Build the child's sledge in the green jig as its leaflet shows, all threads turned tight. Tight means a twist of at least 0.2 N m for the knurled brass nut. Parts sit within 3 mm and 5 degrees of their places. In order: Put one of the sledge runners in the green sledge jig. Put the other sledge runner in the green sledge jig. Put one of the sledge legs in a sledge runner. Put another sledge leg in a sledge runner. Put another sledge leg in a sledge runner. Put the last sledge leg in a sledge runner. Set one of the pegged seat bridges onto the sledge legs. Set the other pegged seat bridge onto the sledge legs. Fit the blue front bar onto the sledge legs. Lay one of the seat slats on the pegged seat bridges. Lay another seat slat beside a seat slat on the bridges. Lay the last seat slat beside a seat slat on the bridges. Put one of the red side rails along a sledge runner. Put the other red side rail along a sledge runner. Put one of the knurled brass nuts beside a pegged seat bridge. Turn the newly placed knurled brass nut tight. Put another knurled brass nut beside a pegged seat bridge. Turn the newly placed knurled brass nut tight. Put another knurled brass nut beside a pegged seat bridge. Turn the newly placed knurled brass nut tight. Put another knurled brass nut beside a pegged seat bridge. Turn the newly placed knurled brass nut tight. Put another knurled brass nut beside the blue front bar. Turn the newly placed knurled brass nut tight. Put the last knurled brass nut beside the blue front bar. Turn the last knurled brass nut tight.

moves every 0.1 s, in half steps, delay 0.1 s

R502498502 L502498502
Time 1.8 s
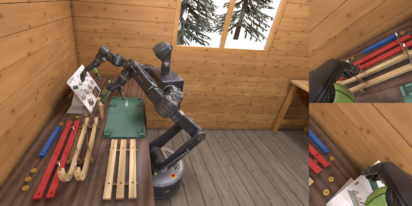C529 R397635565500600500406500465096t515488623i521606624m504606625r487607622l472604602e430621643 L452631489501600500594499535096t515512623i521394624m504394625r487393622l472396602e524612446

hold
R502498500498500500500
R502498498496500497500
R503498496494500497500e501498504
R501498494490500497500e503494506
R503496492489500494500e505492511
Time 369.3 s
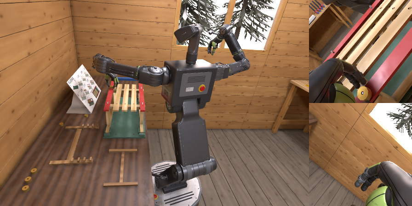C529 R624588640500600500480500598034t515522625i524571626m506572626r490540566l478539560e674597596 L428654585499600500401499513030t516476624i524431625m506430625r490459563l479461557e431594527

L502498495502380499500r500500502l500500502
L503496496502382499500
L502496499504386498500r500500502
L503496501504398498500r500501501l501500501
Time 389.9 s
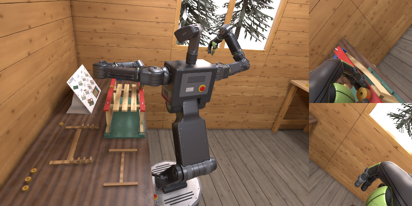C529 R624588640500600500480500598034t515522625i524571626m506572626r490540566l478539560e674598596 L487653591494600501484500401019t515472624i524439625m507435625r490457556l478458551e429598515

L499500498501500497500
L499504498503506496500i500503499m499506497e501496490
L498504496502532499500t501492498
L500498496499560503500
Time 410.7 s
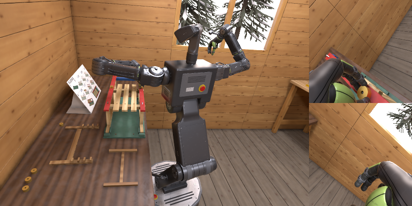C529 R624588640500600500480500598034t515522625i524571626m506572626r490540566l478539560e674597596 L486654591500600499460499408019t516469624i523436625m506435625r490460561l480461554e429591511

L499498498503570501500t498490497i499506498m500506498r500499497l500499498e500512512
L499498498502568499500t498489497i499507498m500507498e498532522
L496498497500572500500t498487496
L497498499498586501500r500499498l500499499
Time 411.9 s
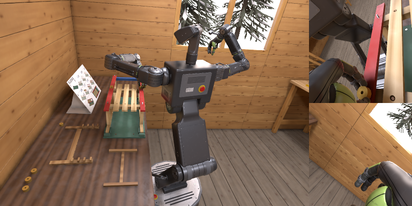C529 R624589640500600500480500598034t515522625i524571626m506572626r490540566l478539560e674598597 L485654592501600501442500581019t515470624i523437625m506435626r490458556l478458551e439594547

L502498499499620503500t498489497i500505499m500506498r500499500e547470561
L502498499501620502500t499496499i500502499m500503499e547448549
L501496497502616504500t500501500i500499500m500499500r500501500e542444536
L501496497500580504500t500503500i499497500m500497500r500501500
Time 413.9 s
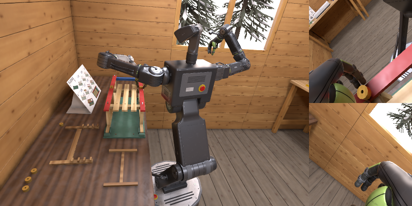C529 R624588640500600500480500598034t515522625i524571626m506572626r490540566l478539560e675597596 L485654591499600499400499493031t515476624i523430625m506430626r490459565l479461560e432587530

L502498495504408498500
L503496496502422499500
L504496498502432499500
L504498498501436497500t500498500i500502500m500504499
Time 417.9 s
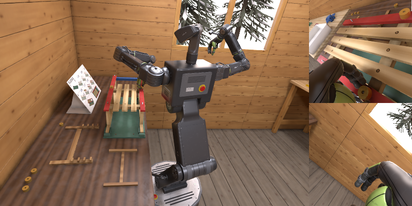C529 R624588640500600500480500598034t515522625i524571626m506572626r490540566l478539560e674598596 L486654592500600500539500592030t515475624i523430626m506430626r490460562l478460555e451585562

L496500497502384499500r500500502e470506466
L495498496499382498500
L497498495499382498500r500500502l501500502e456510440
L499498494502382499500r500500502
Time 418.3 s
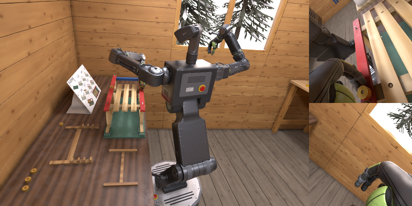C529 R624588640500600500480500598034t515522625i524571626m506572626r490540566l478539560e674598596 L485654592500600500457500590031t515476624i523430626m506430626r490460564l478460557e445587555

L498498496502382499500r500500502e452500412
L498498496501382497500l500500501
L498498496502382499500l500500501
L500498496502386499500e469496398
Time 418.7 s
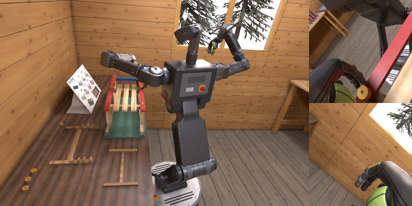C529 R624588640500600500480500598034t515522625i524571626m506572626r490540566l478539560e674598596 L485654591499600499403500524031t515476624i523430626m506430626r490460566l478461559e435588538

L500498496504394498500
L501498497504402498500
L503498496502414499500e493486438
L503496496502426499500
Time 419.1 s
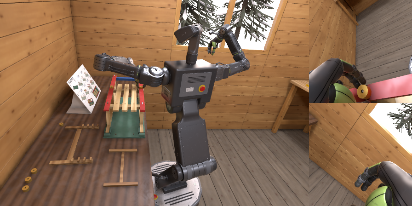C529 R624588640500600500480500598034t515522625i524571626m506572626r490540566l478539560e674598596 L485654591500600500413499450031t515476624i523430626m506430626r490460566l478461559e430587519

L503496496502432499500e497506465
L503498496501432497500t500495500i500506500m500506500e495530473
L503500496499430498500e494536485
L501498497500430500500i500506499m500506499e498534501
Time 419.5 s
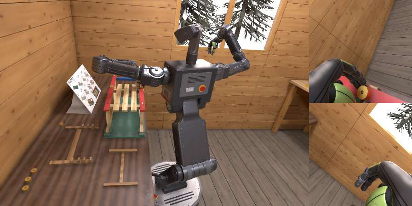C529 R624588640500600500480500598034t515522625i524571626m506572626r490540566l478539560e674598596 L486654591500600499449500414026t515474624i523433626m506432626r490460566l478461559e430588511

L500498500503434501500t500496500i500505499m500501499e496532509
L498496501502458499500t500496500i500501500
Lt500501500m500502499
Lt501495498i500502499m500504499r500500499
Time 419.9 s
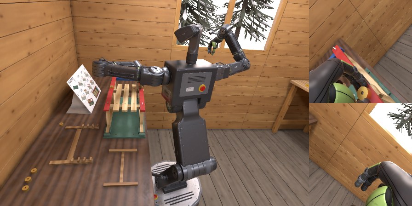C529 R624588640500600500480500598034t515522625i524571626m506572626r490540566l478539560e674597596 L486654591500600500484500401021t515471625i524436626m506434625r490460566l478461559e429594512

L498498496501500502500t501490497i499505498m500506498r500500497l501500498
Lt501487496i499506498m499506498
Li499506498r500500497l501500497
L499498498500504500500r500500497
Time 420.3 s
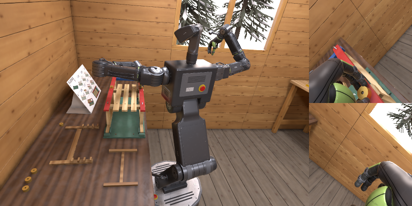C529 R624588640500600500480500598034t515522625i524571626m506572626r490540566l478539560e674597596 L486654591500600500484500401019t515470624i524436625m506435625r490460563l479461557e429594512

L498498496500530500500t500493498i499505499m500504499l501500498
L498498496498558501500i499504499r500500497l500500498
L498498496500570500500t500492498i499505499l500500498
L499498498500574500500t499490497i499507498m500505498r500499497l500500498
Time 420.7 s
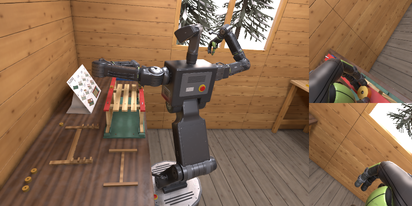C529 R624588640500600500480500598034t515522625i524571626m506572626r490540566l478539560e674597596 L486654591499600499457499410019t516470624i524436625m506435625r490460560l479460555e429594510

L499498498500574500500t499489497m500506498r500499497l500499498
L499498498500576500500l500499498
L497498499500586500500r500499498e502528545
L497498499500600500500l500499499
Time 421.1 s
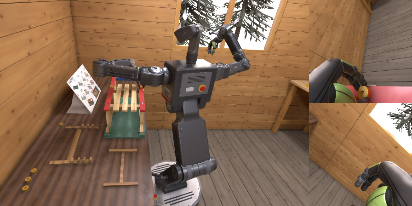C529 R624588640500600500480500598034t515522625i524571626m506572626r490540566l478539560e674597596 L485654591499600500416499445019t516469624i524436625m506435625r490459557l478460552e429594514

L499498498499610498500
L499498498498618501500r499499499l500499499
L499498498498620501500
L499498498498620501500e539498604
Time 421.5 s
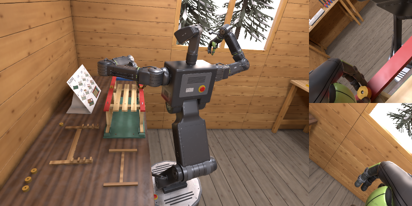C529 R624588640500600500480500598034t515522625i524571626m506572626r490540566l478539560e674598597 L485654591500600500403500523019t516469624i524436625m506435625r490458556l478458551e432599530

L501498497500620500500e544488597
L501498497501618502500
L502498499499618503500e549476578
L502498499499620503500e554440571
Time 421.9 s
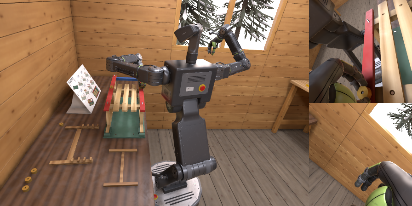C529 R624588640500600500480500598034t515522625i524571626m506572626r490540566l478539560e675597595 L485654592501600501455500589019t516469624i524436625m506435625r489458556l478458551e440599550

L502498499499620503500t499495499i499503499m500503499e550426555
L501498497501618502500t500501500i499500500m500500501e544438540
L501498497501594502500t500502500i500498500m500498500
L499498498499548503500t500504500i500496500m500496500
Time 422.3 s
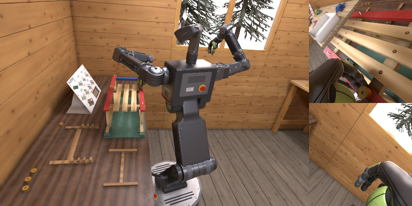C529 R624588640500600500480500598034t515522625i524571626m506572626r490540566l478539560e674597596 L485654592501600500538500593021t516471624i523435625m506435626r489458556l478458551e450586561

L499498498
Lm500497500
Lt499502500i500498500r500500503l501502504
L500500496502474499500t499502500r500501503l500501503
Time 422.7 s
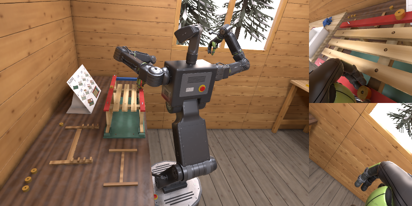C529 R624588640500600500480500598034t515522625i524571626m506572626r490540566l478539560e674598596 L485654592500600500549500587028t516474624i524432625m506431626r489458556l478458551e451585563

L498498496502428499500r500502507l501502506e486508487
L496498497499394498500r500500504l500500503
L496500497499382498500r500500503l500500503e466512462
L497500495502382499500r500500502l500500502
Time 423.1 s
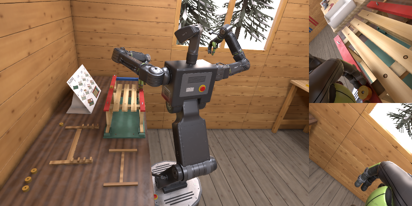C529 R624588640500600500480500598034t515522625i524571626m506572626r490540566l478539560e674598596 L485654592500600500495500600030t515475624i524430625m506430626r490459562l478460557e448587560

L497498495502382499500t500501500m501500500r500500502e454506436
L497498495501382497500r500500502
L498498496501382497500r500500502l501500501e455498413
L498498496502382499500
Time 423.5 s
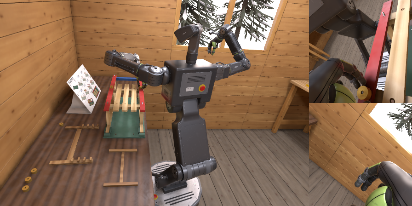C529 R624588640500600500480499598034t515522625i524571626m506572626r490540566l478539560e675597596 L485654592500600500420500560031t515476624i524430625m507430625r490459564l478460558e439588547

L500496496502382499500
L500498496502386499500e472500403
L500498496502396499500
L501496497504404498500e490490428
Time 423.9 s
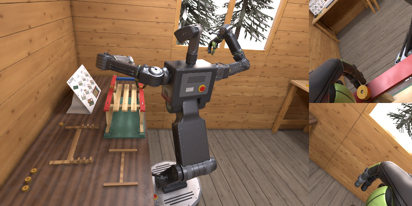C529 R624588640500600500480500598034t515522625i524571626m506572626r490540566l478539560e674597596 L485654591499600499402499479031t515476624i524430625m507430625r490459566l479460559e431588526

L503496496504416498500
L503498496502428499500
L503498496501432497500i500501500m500502500e499510469
L504498498501432497500t500496500i500504500m500506500e496526475
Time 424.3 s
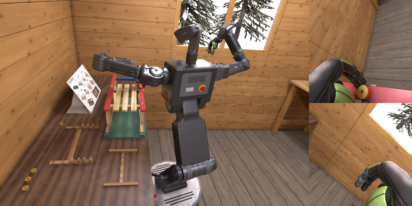C529 R624588640500600500480500598034t515522625i524571626m506572626r490540566l478539560e674597596 L485654591499600500431499428031t515476624i524430625m507430625r490459566l479460559e430586514

L501498497500430500500e496536489
L499498498500430500500t500496500i500505500m500506500e497536504
L499498498502438499500t500497500i500505500m500501499e500532512
L499498498502464499500t500497500i500505500
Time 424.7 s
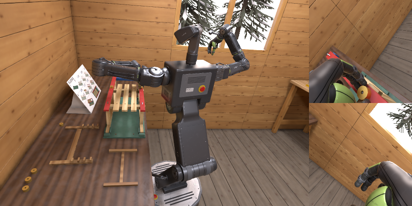C529 R624588640500600500480500598034t515522625i524571626m506572626r490540566l478539560e674598597 L486654591500600499474499403023t515472624i524435625m507434626r490459566l479460559e429593511

L499498498t500497500i500499500
L498498496500498500500i499502499m499504499
Lt501493498i499504498m499507498r500500498l500500499
Lt501490497i499507498m499508498r500500497l500500497
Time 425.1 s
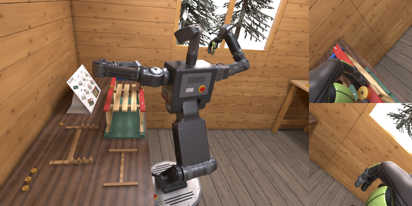C529 R624588640500600500480500598034t515522625i524571626m506572626r490540566l478539560e674598597 L486654591500600500484500401021t515471624i524435625m506435625r490459566l479460559e429594512

L499498498500508500500t501489497i499508498l501500497
L498498496498536501500t501490497i499507498r500500497
L498498496499562503500t500493498i499504499m500504499r500500497l501499498
L498498496500572500500t500492498i499505499l500500498e500492496
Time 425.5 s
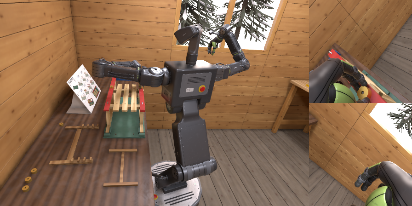C529 R624588640500600500480500598034t515522625i524571626m506572626r490540566l478539560e674598597 L486654591500600499467499405018t516470624i524436625m506436625r490459562l479460556e429594511

L498498496502574499500i499506498m500505498r500499497l500500498
L499498498502574499500t499490497i499508498m500506498l500500498
L499498498500576500500r500499497l500499498e500520534
L496498497498588501500l500499498e502534549
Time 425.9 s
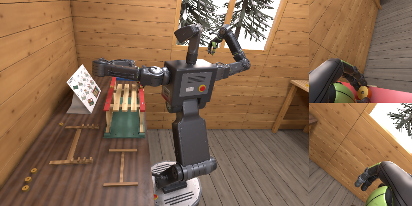C529 R624588640500600500480500598034t515522625i524571626m506572626r490540566l478539560e674597596 L485654591499600500423500436018t516470624i524436625m506436625r490459559l479460553e429594512

L496500497500602500500r500499498l500499498
L499500498500614500500
L499498498500618500500
L499498498498618501500
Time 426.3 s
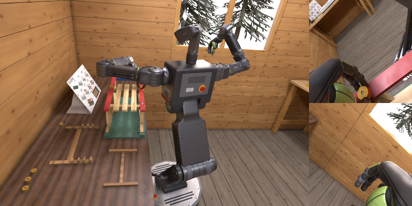C529 R624588640500600500480500598034t515522625i524571626m506572626r490540566l478539560e674598596 L485654591500600501400500506018t516470624i524437625m506436626r490458557l478459551e431599526

L499500498498618501500e539496604
L500498500499618503500t499493498i498505498m501505498r500499499e546484596
L500498500501618502500e546484584
Re499502503 L502498499501618502500t499491498i499506498e550470575
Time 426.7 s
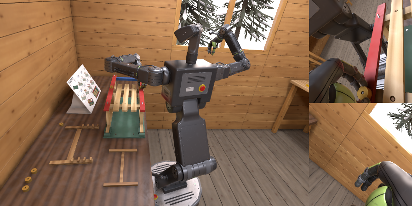C529 R624588640500600500480500598034t515522625i524571626m506572626r490540566l478539560e674597596 L485654592500600500441500580019t515470624i524437625m506436625r490457556l478459551e438599547

L502498499501620502500t499491498e552440565
L502498499501620502500t500496499i500503499m500502499e551426552
L500498500501616502500t500501500i499499500m500499500e543440538
L500498500501582502500t500503500i499497500m500497500
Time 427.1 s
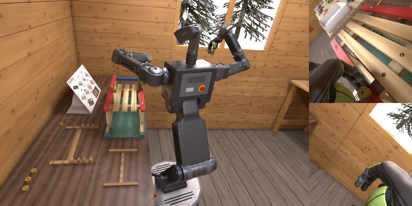C529 R624588640500600500480500598034t515522625i524571626m506572626r490540566l478539560e674597596 L485654592501600500523500597019t516470624i524436625m506436625r490457556l478459551e448589560

L499498498501538502500t499505500i499496500m500496500
Li500497500
Lt500502500
L499498498500498500500m500498500r500502504l500500503
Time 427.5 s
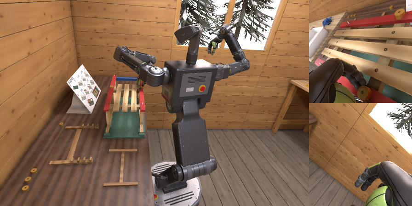C529 R624588640500600500480500598034t515522625i524571626m506572626r490540566l478539560e674597596 L485654592500600500549500587028t515475624i524432625m506432625r490457556l478459551e451585563

L501498497500466500500t500501500i500499500r500501503l500501503
L500498496502422499500r500502507l501502506e486508487
L497500495502396499500i500499500r500500504l500501503
L495500496499390498500r500500504l500500503e466514464
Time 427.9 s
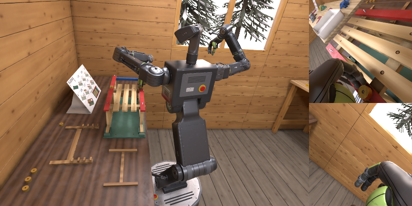C529 R624588640500600500480500598034t515522625i524571626m506572626r490540566l478539560e674597596 L486654592500600500514500599030t515476624i524431625m506430625r490459561l478460556e450586561

L496500497499390498500r500500502l500500502
L496498497502390499500r500500502e458504441
L498498496502390499500
L499498494502388499500r500501502l501500501e454500416
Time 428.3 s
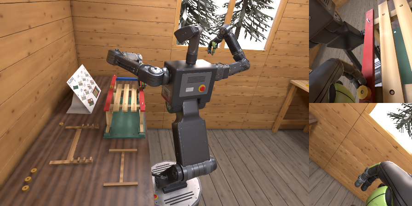C529 R624588640500600500480500598034t515522625i524571626m506572626r490540566l478539560e674597596 L485654592499600500437499578031t515476624i524430625m506430625r490459564l478460558e442588552

L499498494501390497500
L498498496501388497500
L498498496502388499500l500500501e471500404
L500498496502390499500t500499501i500502500m500503500
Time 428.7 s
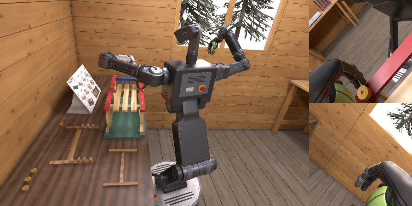C529 R624588640500600500480500598034t515522625i524571626m506572626r490540566l478539560e674597596 L485654591500600499400500506031t515476624i524430625m506430625r490460566l479460559e433589533

L503498496504402498500t500491501i500505500m500505500e487490423
L503498496502414499500t500496500m500505500
L501496497502424499500t500494500i500505500m500506500
L501498497502448499500t500497499i500502500m500502499
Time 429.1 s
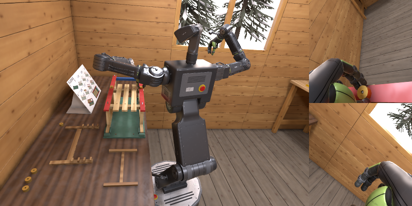C529 R624588640500600500480500598034t515522625i524571626m506572626r490540566l478539560e675597596 L485654591500600499420499441022t515471625i524434626m506434626r490460566l479461560e430587517

L501498497502478499500t501487496i499506498m500505497r500500498l500500498
Lt503481493i498508497m500507496r500500497
Lt503483494l501500497
Lt503484495i499508498m499508498r500500497
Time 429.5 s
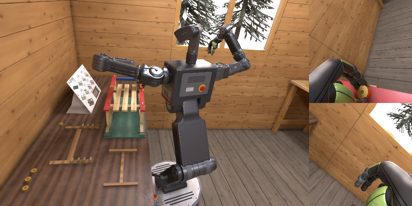C529 R624588640500600500480500598034t515522625i524571626m506572626r490540566l478539560e674597596 L485655591500600500430500428018t514469624i524435625m507436625r490460564l478460558e430586513

Lt503484495r500500497l501499498
L502496499r500500497l500500498
L504494498m500507497r500500497l500500498
Lr500500497l500500498
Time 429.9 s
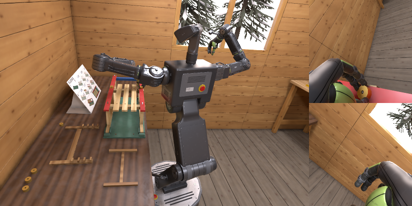C529 R624588640500600500480500598034t515522625i524571626m506572626r490540566l478539560e674597596 L485654591500600500430500428018t514469624i524436625m506436625r490460561l479460555e430586513

Lt504482494i498509497l500499498
Lt504479493i498510497m500509496r500499498l500499498
Lt505477492i498511497m500510496l500499498
L504496498500508500500r499499498
L502496499498536501500t505476492r499499499e498516517
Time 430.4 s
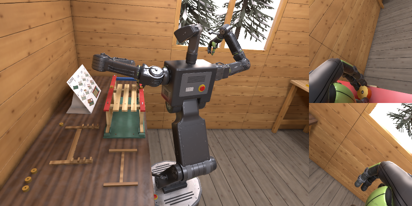C529 R624588640500600500480500598034t515522625i524571626m506572626r490540566l478539560e675597596 L485654591500600500430500429018t514469624i523436625m506437625r491459558l478459552e430586513

L504496498498564501500i499511496l500499499e498538533
L504496498500560500500
L503496496502530499500t502477491r500498499
hold
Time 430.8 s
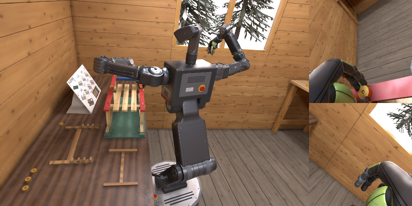C529 R623588640500600500480500598034t515522625i524571626m506572626r490540566l478539560e674597596 L485654592500600500409500458017t518469624i524435625m506438625r490458557l478458551e430591518

Lt499477491m499507497
hold
L504496495498524501500
L503496496498564501500
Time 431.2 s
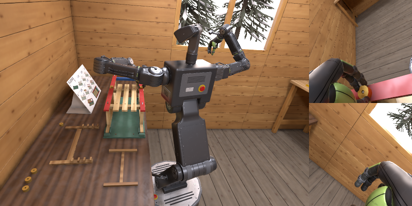C529 R624588640500600500480500598034t515522625i524571626m506572626r490540566l478539560e674597596 L485654591500600501408500461017t517469624i524435625m505438625r490457556l478458551e430591518

L504496498498570501500
L505496497499540498500
Lt498477492
hold
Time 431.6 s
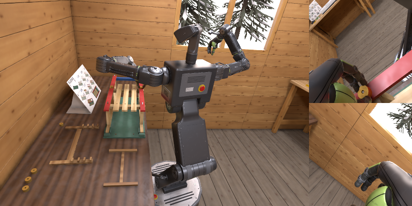C529 R623588640500600500480500598034t515522625i524571626m506572626r490540566l478539560e674597596 L485654592501600500400501496016t519468624i525436625m505438625r490457556l478458551e431593527

Lt496477491m501507497
L504496495499524503500
L503496496499564503500
L503496496498570501500
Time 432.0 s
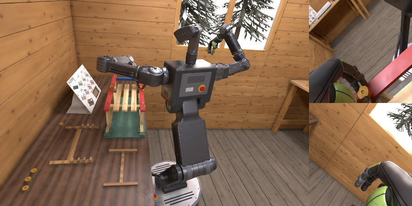C529 R624588640500600500480500598034t515522625i524571626m506572626r490540566l478539560e674597596 L485654592500600501400500509017t517468624i525436625m505438625r490457556l478458551e431593529

L504496495498540501500
L503496494500512500500t495477492
hold
L502496495
